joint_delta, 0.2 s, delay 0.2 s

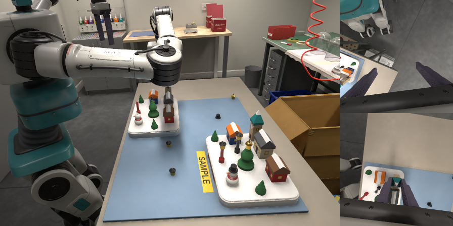R joints 79 35 -68 99 -97 99 5, 483 -131 127, 7 10 -99, 84 -54 0, 29. L joints 131 53 -105 113 -61 98 -121, 373 235 264, 0 0 -100, 0 100 0, 128. Torso joints 371. Base. Camera 42 -856 473, 45 74 -51, 83 -55 -6

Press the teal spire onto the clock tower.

R496501498500497495498490 B500500500
